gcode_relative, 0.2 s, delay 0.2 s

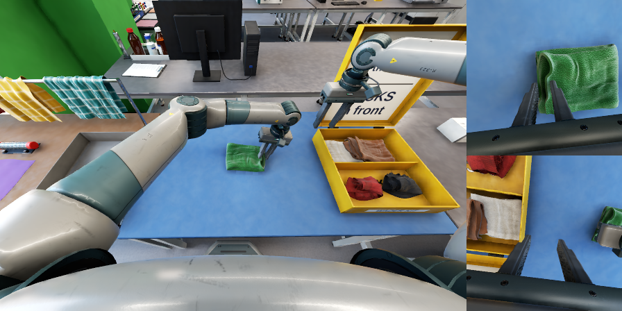R 592 -367 217, 0 1 -100, 1 100 1, 54. L 565 -148 38, 0 18 -98, 0 98 18, 24. Base. Head 0 54. Camera 129 -3 654, 58 0 -82, 0 -100 0

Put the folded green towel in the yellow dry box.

T2 G91 G1 X0.2 Y-8.1 Z2.8 A-2.6 B-0.1 C0.0 S23.9
